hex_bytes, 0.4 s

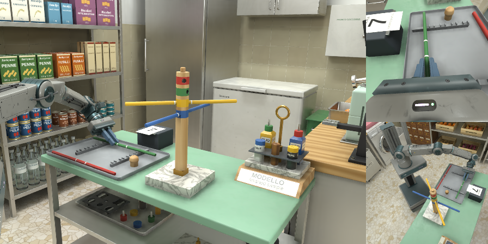R -288 452 1331, 65 61 -45, -57 0 -82, 13. Base. Camera 482, 1 26 97, 100 -2 0

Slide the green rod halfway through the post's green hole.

8B680C782800800800ED5800800800
